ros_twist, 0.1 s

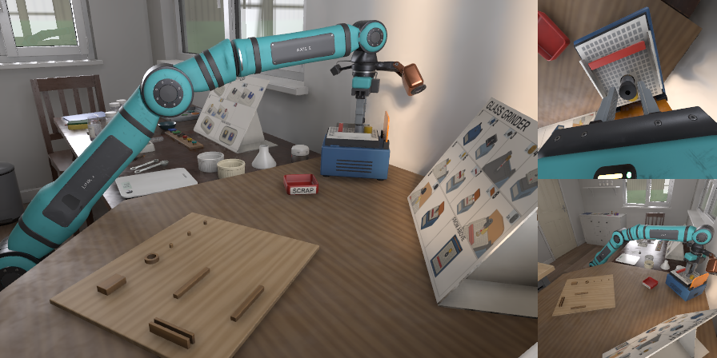R 894 453 164, 0 0 -100, 11 99 0, 36. Base. Camera 884 -707 414, -21 91 -36, 98 22 0

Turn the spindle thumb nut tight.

twist: {linear: {x: 0.000, y: 0.004, z: 0.001}, angular: {x: -0.02, y: 0.02, z: 0.00}}
gripper: {position: 0.000}
cmd_vel: {linear: {x: 0.000, y: 0.000}, angular: {z: 0.00}}
